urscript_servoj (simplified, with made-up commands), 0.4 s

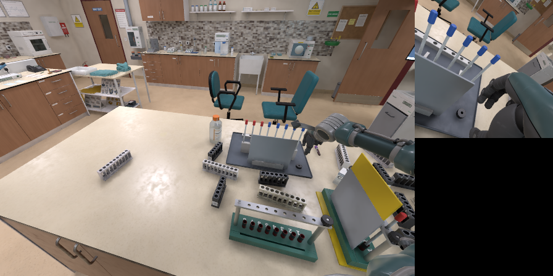R joints 60 99 -73 83 61 -47 55, 421 -703 193, 7 -9 -99, 60 -79 11, 38, tips 15 20 124, 24 73 125, 6 73 126, -10 41 66, -22 39 59. Torso joints 899. Base. Head -29 35. Camera 128 -50 657, 71 -39 -58, -48 -88 0
servoj([1.0437, 1.7236, -1.2659, 1.4561, 1.0598, -0.8169, 0.9554])
rq_move(154)
set_thumb([0.015, 0.020, 0.124])
set_index([0.024, 0.073, 0.125])
set_middle([0.006, 0.073, 0.126])
set_ring([-0.010, 0.041, 0.066])
set_little([-0.022, 0.039, 0.059])
set_torso([0.899])
set_base([0.000, 0.000, 0.0000])
set_head([-0.4988, 0.6190])

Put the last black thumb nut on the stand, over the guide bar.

servoj([0.9568, 1.5336, -1.3433, 1.1284, 1.0201, -0.6274, 1.0220])
rq_move(153)
set_base([0.000, 0.000, -0.0001])
set_head([-0.4968, 0.6172])
